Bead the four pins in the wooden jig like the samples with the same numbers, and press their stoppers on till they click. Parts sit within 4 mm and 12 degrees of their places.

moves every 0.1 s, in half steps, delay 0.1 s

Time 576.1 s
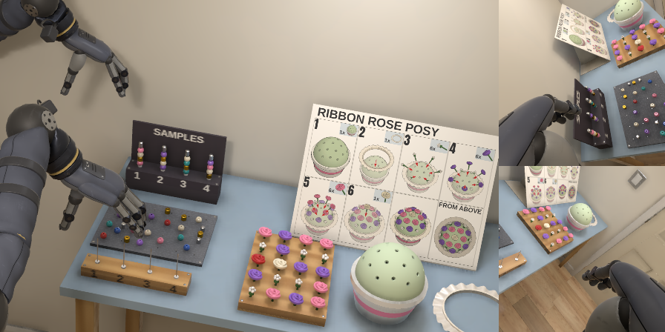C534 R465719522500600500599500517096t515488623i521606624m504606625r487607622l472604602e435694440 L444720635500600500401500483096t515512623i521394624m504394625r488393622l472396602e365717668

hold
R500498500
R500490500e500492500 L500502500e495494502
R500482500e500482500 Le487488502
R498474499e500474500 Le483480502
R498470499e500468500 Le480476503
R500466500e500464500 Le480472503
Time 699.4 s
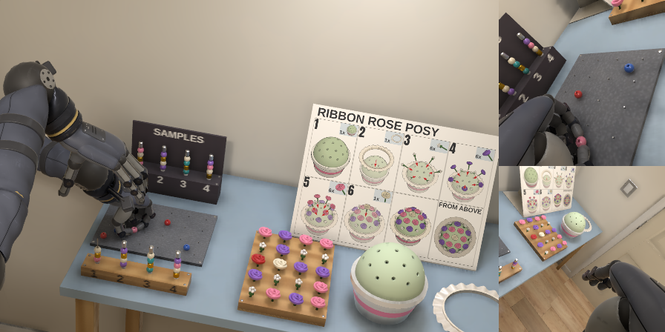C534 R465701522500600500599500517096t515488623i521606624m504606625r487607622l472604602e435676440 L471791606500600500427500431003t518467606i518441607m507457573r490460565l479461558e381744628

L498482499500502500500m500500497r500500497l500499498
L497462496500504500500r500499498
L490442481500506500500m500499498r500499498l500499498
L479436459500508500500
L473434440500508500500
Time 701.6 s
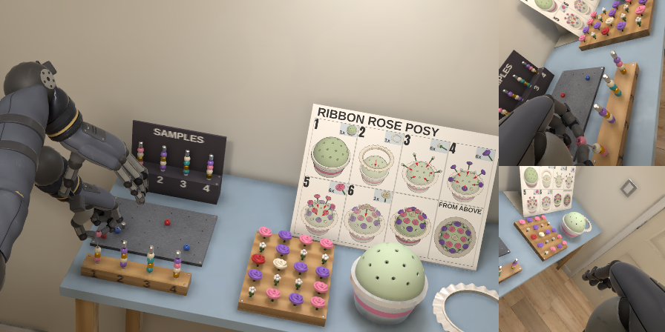C534 R465701522500600500599500517096t515488623i521606624m504606625r487607622l472604602e435676440 L456770575500600500418500442003t518466606i518442608m507456569r490459561l478460555e385747619

L499518502
L499524502
L500526500t500499500
L500520500t500499500i500501500e498502504
L498512499t500501500i500499500e500500504
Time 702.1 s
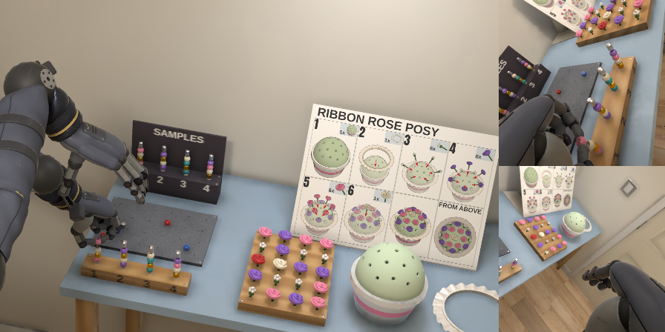C534 R465701522500600500599500517096t515488623i521606624m504606625r487607622l472604602e435676440 L456776575500600500418500442003t518467606i518442608m507456569r490459561l478460555e383748619

Lt500503501i500498500
L500502500i500498500
Lt500502500i500498500
L500500500t500499499i500498500m500500502r500500502l500500501
L500496500t500501499i500497499m500500503l500500502
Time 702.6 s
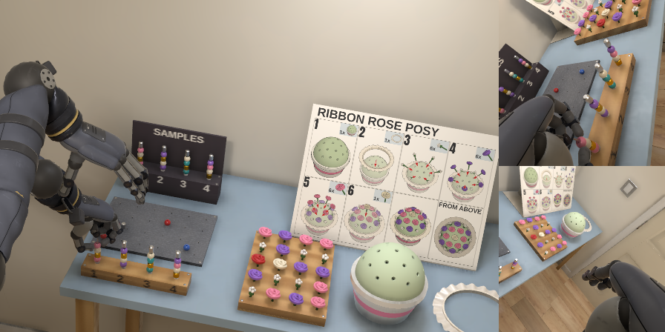C534 R465701522500600500599500517096t515488623i521606624m504606625r487607622l472604602e435676440 L456777575500600500418500442007t518469607i518439608m507456569r490459561l478460555e383748620

L500478500500506500500m500501504r500500503l500500503
L501458503500512500500m500500503l500500502
L506448522500516500500m500500502r500500502l500500502
L511454547500520500500r500500502
L518484571500522500500m499500501
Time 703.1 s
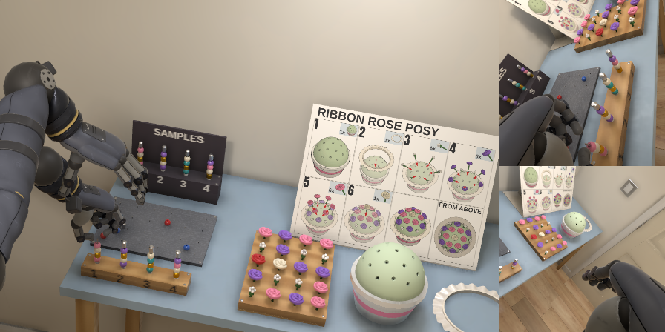C534 R465701522500600500599500517096t515488623i521606624m504606625r487607622l472604602e435676440 L456768578500600500413500450009t518470606i518436607m507456573r490459564l478460558e384744626

L521520587500524500500e464474576
L521546591500522500500l501501501e454474573
L521554587498522499500
L518554576498522499500
L516550568500522500500
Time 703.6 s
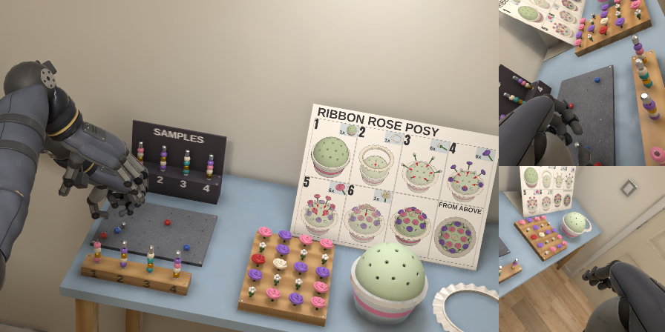C534 R465701522500600500599500517096t515488623i521606624m504606625r487607622l472604602e435676440 L462776600500600500405500470009t518470606i518436607m506456574r490459566l479461559e374738642

L513538552501518498500
L508526536501514498500
L503514520500508500500
L501506507
hold
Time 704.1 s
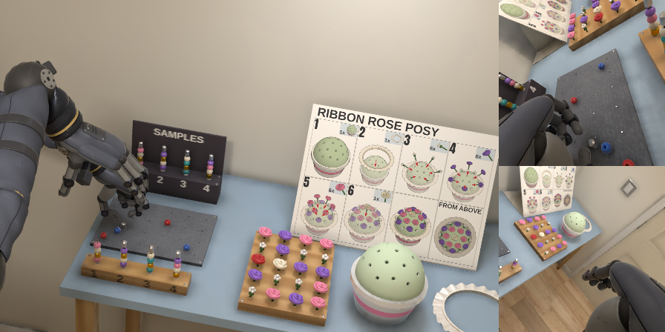C534 R465701522500600500599500517096t515488623i521606624m504606625r487607622l472604602e435676440 L464784610499600500402499482009t518470606i518436607m506456574r490459566l479461560e370736647

hold
L504518497
L506534494t500499500
L506534494t500498499i500502499m500500499r500500499l500500499
L504522497t500497500i500503500m501500500r500500501l500500501
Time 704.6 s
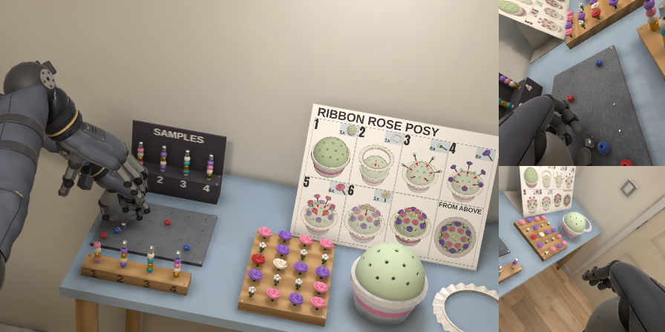C534 R465701522500600500599500517096t515488623i521606624m504606625r487607622l472604602e435676440 L465788610499600500402499482009t518470606i518436607m506456574r490459566l479461560e371738644

L500512500t500496500i500504500l500500501
L498506499t500496501i500504501m500500501
L500502500i500504501
Li501505500l500500499
Lt500498500i501505500
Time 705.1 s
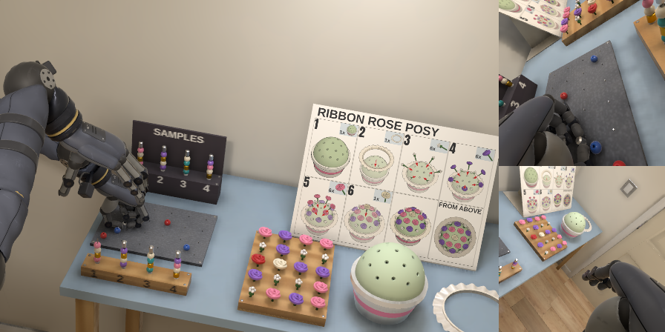C534 R465701522500600500599500517096t515488623i521606624m504606625r487607622l472604602e435676440 L466791610500600500402500482001t518465607i518441608m506457574r490459566l479461560e370738644

Lt499499500i500503500
Lt500500498i500501499m500500499r500500499
Lt500499498m500500497r500500497l500499498
L500498500t501497498i501503499l501500497
L498480499499498497500m500500497r500500497
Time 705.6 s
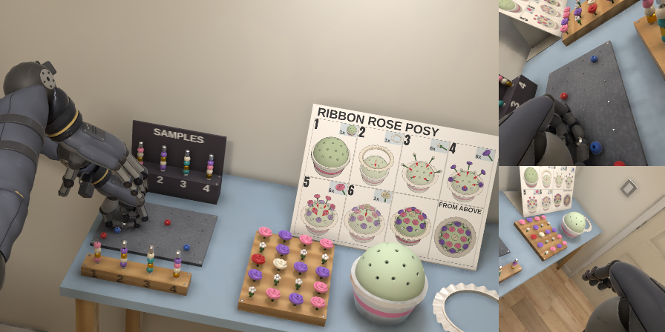C534 R465701522500600500599500517096t515488623i521606624m504606625r487607622l472604602e435676440 L465791610500600500402500482000t517465606i519444607m506456572r490459565l478460558e370738644

L498460495500496496500i500502500m500500497r500500497l500500498
L493444476502496496500i500502499
L486436454502494496500m500500498l500499499
L482438433501492494500e520506484
L480442423501492494500
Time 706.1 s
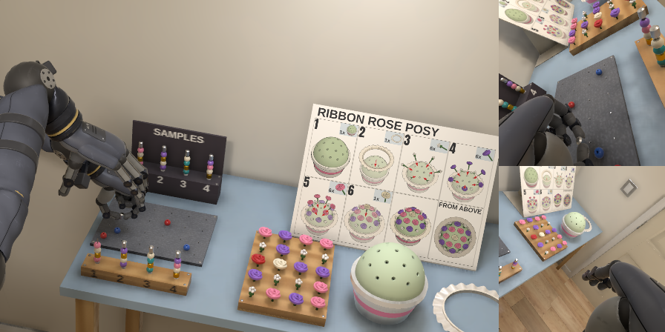C534 R465701522500600500599500517096t515488623i521606624m504606625r487607622l472604602e435676440 L463778603503600501403503478000t518465606i519444608m506456569r490459561l479460556e372738643

L477448417502494496500
L476454414502494496500
L479470418500494496500
L481488426500492496500
L486506447502494496500
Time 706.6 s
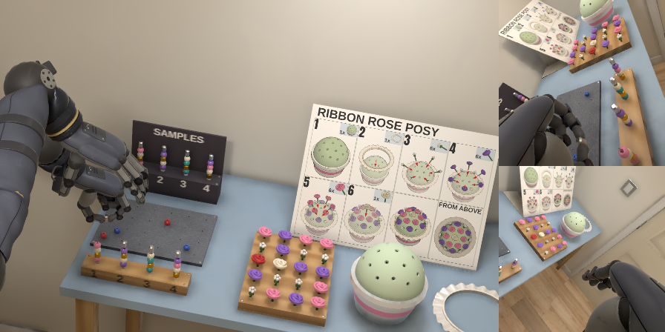C534 R465701522500600500599500517096t515488623i521606624m504606625r487607622l472604602e435676440 L457767579509600502405509471000t518465606i519444608m506456568r490459561l479460555e379744631

L490514467502496496500
L496514486
L497510496
hold
hold
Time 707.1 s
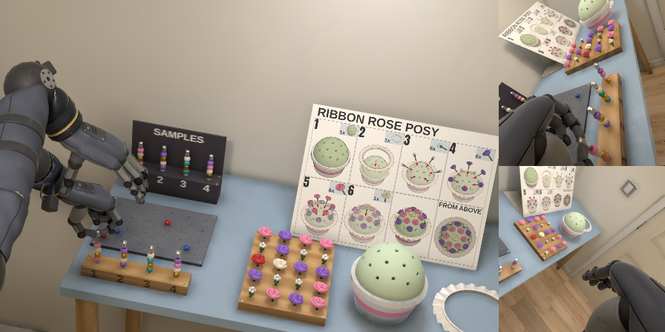C534 R465701522500600500599500517096t515488623i521606624m504606625r487607622l472604602e435676440 L456770575510599503406511469000t518465606i519444608m506456568r490459561l479460555e379746627

hold
L500504500
L500510500
L498512499
L498508499e500496504
L500506500
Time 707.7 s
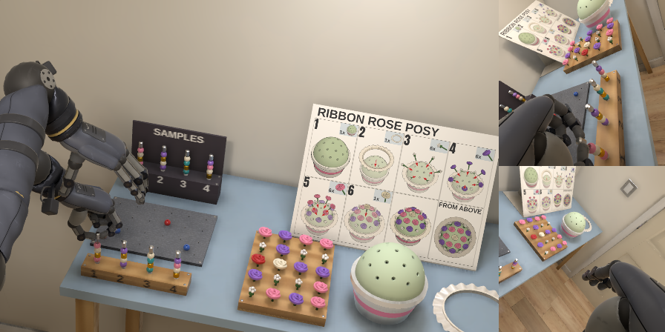C534 R465701522500600500599500517096t515488623i521606624m504606625r487607622l472604602e435676440 L456772575510599503406511469000t518465606i519444608m506456568r490459561l479460555e379746628

L502506501t500499500
L500506500i500501500
Lt500501500i500499500
L498488499t500502500i500498500
L498470499t500504501i500496500
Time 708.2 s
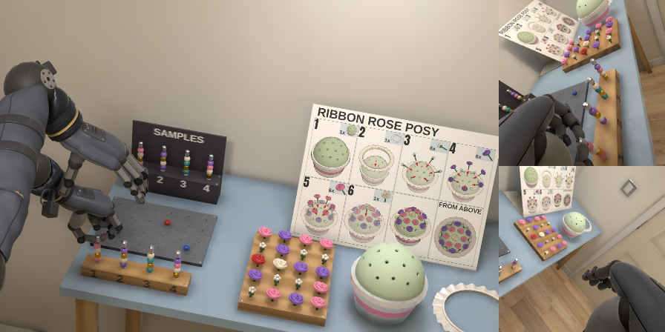C534 R465701522500600500599500517096t515488623i521606624m504606625r487607622l472604602e435676440 L456772575510599503406511469001t518466606i519443608m506456568r490459561l479460555e379746628

L500456500t500505501i499495500
L500454500t500504500i499494500m500500503r500500502l500500502
L500462500t500501499m500500504
L500474500m500500505
L500486500r500500502l500500502
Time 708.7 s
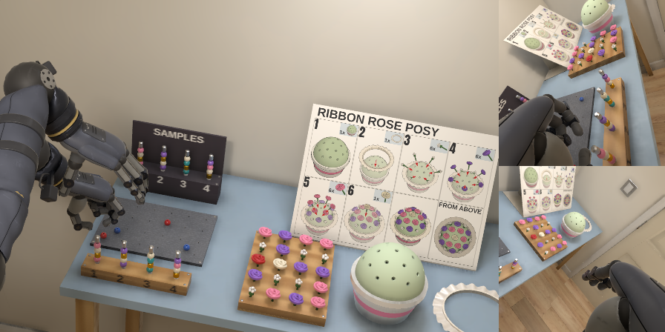C534 R465701522500600500599500517096t515488623i521606624m504606625r487607622l472604602e435676440 L456762575510599503406511469009t518470606i518436608m506457572r490459563l479460557e382744627

hold
Lm500500501r500500502
Ll500501501
Li500499500
Lt513494503i499494503m500500505r500500502
Lt535478500i497463509m498489532r499500519l500501506
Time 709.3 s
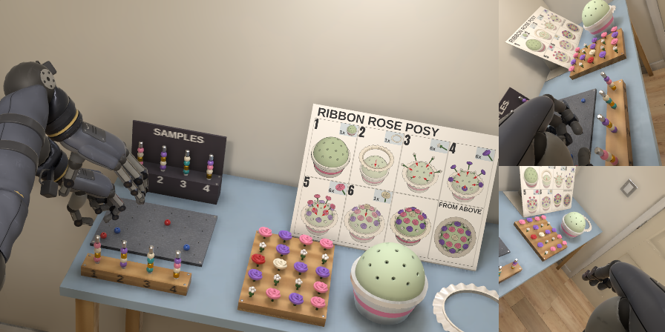C534 R465701522500600500599500517096t515488623i521606624m504606625r487607622l472604602e435676440 L456761575510599503406511469009t520469607i518435609m506457575r491460566l478461559e383744627

Lt546460489i504437500m497446551r496478547l497492530
Lt536447475i507436489m498402530r493427548l487457544
Lt508445467i508459483m500401496r493399515l481422523
Lt491461474i507483488r496417487l481429501
Lt494482484m501486490r500469486l491463489
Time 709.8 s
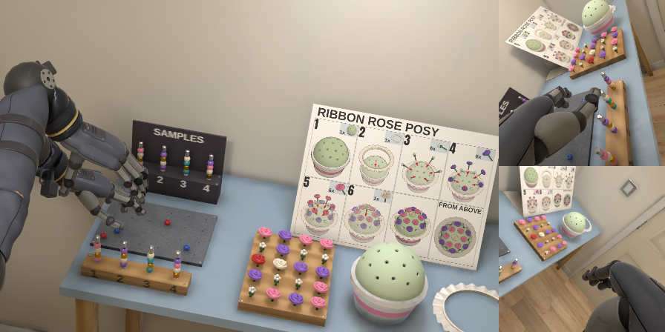C534 R465701522500600500599500517096t515488623i521606624m504606625r487607622l472604602e435676440 L456761575510599503406511469031t564403578i524362602m504352608r483367608l460393598e383744627

Lt495498500i499509508m500507505r500496496l497492494
Lt497515510i492538524m499547521r501526515l500504503
Lt487529515i490569527m500588501r503568510l507534511
Lt476541509i495579514m502590469r506592477l517569494
Lt468544497i500559501m503559454r506571451l518567469
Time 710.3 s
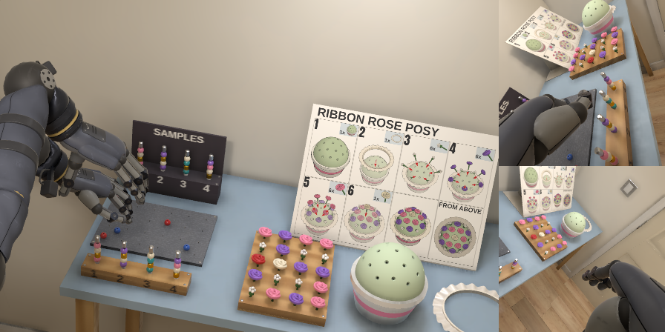C534 R465701522500600500599500517096t515488623i521606624m504606625r487607622l472604602e435676440 L456761575510599503406511469000t548424588i516422629m504436612r486429615l470420604e383744627

Lt475531493i501528496l508542457
Lt486517495i500504499r501505479l505511473
Lt492504497i500501500m500502493r500501493l504501492
Lt496501499i500502499m500501494r500500496l501500496
L498502499503496495500t497502499m500500496
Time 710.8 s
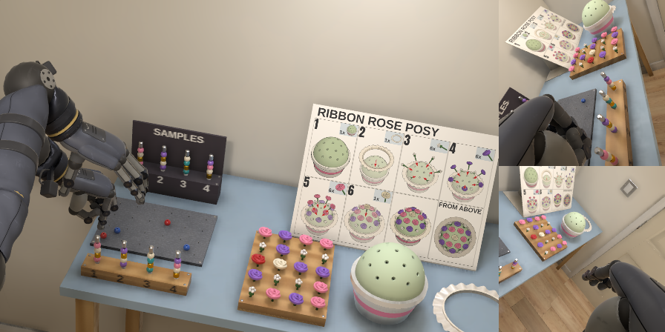C534 R465701522500600500599500517096t515488623i521606624m504606625r487607622l472604602e435676440 L456761575511599503406511469000t522454581i517452624m506457575r490460567l478462562e383744627

L496502498505492487500i500501500
L493502496508488481500t499501499
L493504496510486478500
L493504496510488478500
L495502497507490483500
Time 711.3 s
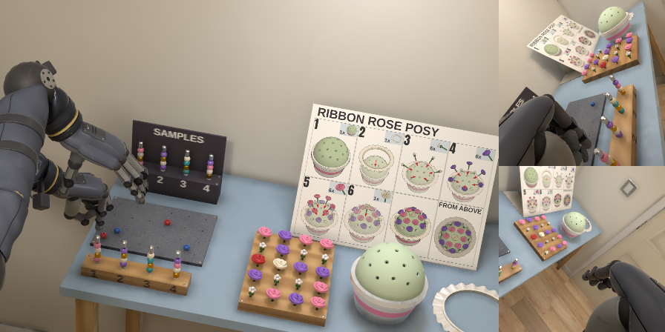C534 R465701522500600500599500517096t515488623i521606624m504606625r487607622l472604602e435676440 L455762575526596512412528461000t521456581i517452624m506456575r490460566l478462560e380747625

L498500499503494490500
hold
hold
hold
L500508500e502496505
L502516501
